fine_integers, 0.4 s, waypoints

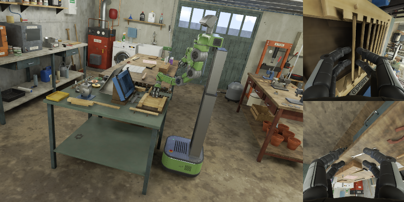R 240 -621 254, 27 -33 -91, 77 64 0, 48, tips 18 -32 147, 18 32 146, -18 32 146, -18 -32 146. L 424 94 41, -1 69 -73, 0 73 69, 12, tips 18 14 146, 18 -14 147, -18 -14 146, -18 14 147. Base. Camera 148 2055 833, 14 -91 -39, -97 -21 14
24018,-62058,25394,11539,24776,-2599,4832,1842,-3238,14657,1842,3194,14625,-1842,3195,14625,-1842,-3191,14627,42395,9380,4087,14,-29126,-11545,1179,1845,1397,14605,1842,-1382,14654,-1842,-1398,14647,-1842,1380,14659,0,0,0

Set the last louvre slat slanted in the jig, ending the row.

24008,-62050,25403,11539,24775,-2601,4798,1842,-3232,14707,1842,3239,14588,-1842,3239,14588,-1842,-3234,14589,43681,3869,7364,-2934,-29404,-10407,1195,1844,1424,14614,1842,-1412,14646,-1842,-1438,14660,-1842,1426,14645,2,20,1
